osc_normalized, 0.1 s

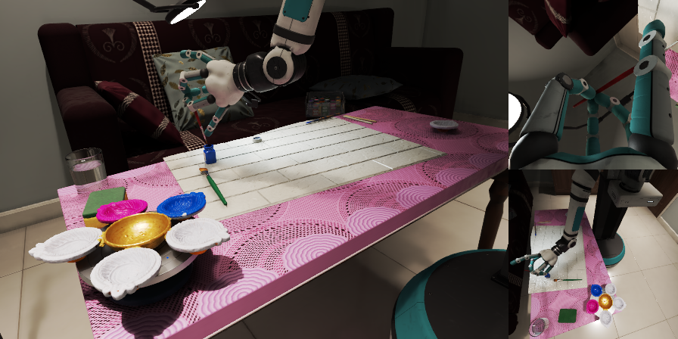R 456 -652 171, 51 -83 -24, 86 50 8, 3, tips 0 -8 133, 100 -32 140, 6 8 133, -7 9 134, -89 -29 145. Camera 719 95 303, -46 -80 -39, -85 52 -6

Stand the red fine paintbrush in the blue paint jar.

[-0.006, 0.003, -0.035, 0.000, 0.001, -0.007, 1.00, 0.000, 0.000, 0.000, 0.000, 0.000, 0.000, 0.000, 0.000, 0.000, 0.000, 0.000, 0.000, 0.000, 0.000, 0.000]
